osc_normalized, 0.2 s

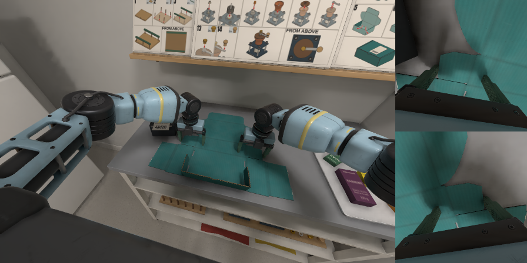R 607 -121 14, 0 2 -100, -2 -100 -2, 100. L 611 158 14, -1 -2 -100, 0 -100 2, 101. Base. Head 14 44. Camera 169 20 516, 70 17 -69, 24 -97 0

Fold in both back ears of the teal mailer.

[0.000, 0.004, 0.020, 0.000, 0.000, 0.000, -0.79, -0.001, -0.010, 0.021, 0.000, 0.000, 0.000, -0.79, 0.000, 0.000, 0.000, 0.000, 0.000]
